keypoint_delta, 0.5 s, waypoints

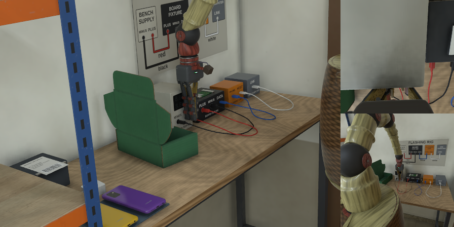R 37 559 1712, 0 100 -1, 63 1 77, 10. Camera 617, -2 31 95, 100 7 0

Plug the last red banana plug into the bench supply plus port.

R500500500485500481516500519
